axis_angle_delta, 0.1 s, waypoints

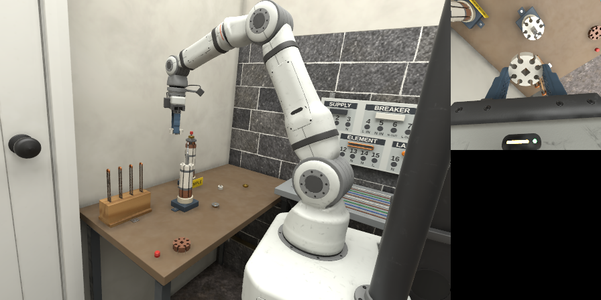R 599 -131 310, 0 1 -100, -72 69 1, 51. Base. Camera 42 585 450, 42 -88 -23, -89 -45 9

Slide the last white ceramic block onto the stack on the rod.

position: -4.5 -1.8 -0.8; rotation: 0.01 0.03 -1.00 3.0; gripper: 4.1
base: 0.0 0.0 0.0
